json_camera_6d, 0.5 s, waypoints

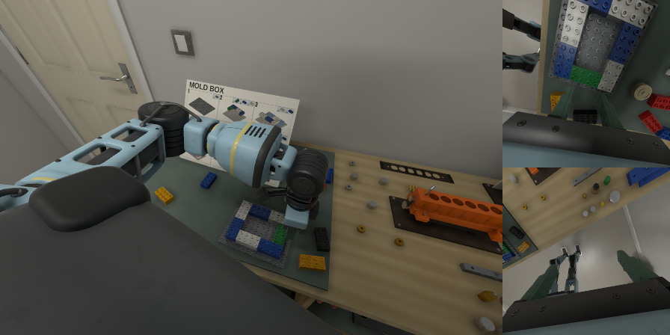R 445 167 163, 0 70 71, 84 39 -38, 110. L 107 156 532, -1 70 71, 29 -68 67, 44. Base. Head 33 45. Camera 565, 0 -71 -71
{"right": {"position": [0.445, 0.167, 0.163], "rotation": [0.544, -0.596, 0.590, 0.839, 0.387, -0.383], "gripper": 0.110}, "left": {"position": [0.107, 0.156, 0.532], "rotation": [-0.958, -0.209, 0.196, 0.286, -0.682, 0.673], "gripper": 0.044}, "base": [0.000, 0.000, 0.000], "head": [0.576, 0.787]}

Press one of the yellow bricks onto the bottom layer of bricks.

{"right": {"position": [0.445, 0.167, 0.163], "rotation": [0.544, -0.596, 0.590, 0.839, 0.387, -0.383], "gripper": 0.110}, "left": {"position": [0.151, 0.213, 0.477], "rotation": [-0.987, -0.112, 0.112, 0.159, -0.701, 0.695], "gripper": 0.044}, "base": [0.000, 0.000, 0.000], "head": [0.576, 0.787]}
